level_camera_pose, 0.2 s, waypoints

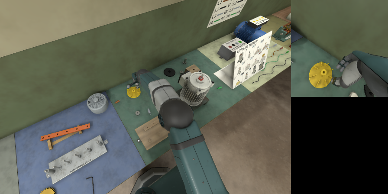R -63 729 557, 0 100 -1, -32 1 95, 31, tips 15 24 125, 21 70 125, 4 70 125. Base. Head 58 58. Camera 1609, 0 85 53, 100 0 0
R484682389500600499468501595031t500500500i500500500m500500500 B500500500 E500500

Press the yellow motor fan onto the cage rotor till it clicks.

R478690390500600500465500594030i500500501
